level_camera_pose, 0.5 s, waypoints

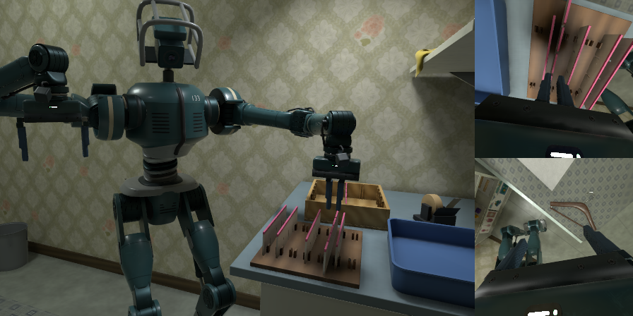R -413 131 748, 0 100 0, -86 0 -52, 110. L 251 262 811, 0 100 0, -93 0 38, 13. Base. Camera 1180, 0 18 98, 100 -2 0
R397533437500600500414500448110 L563566453500600500407500538013 B500500500

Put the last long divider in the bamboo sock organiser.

L563583453500600501407500538013
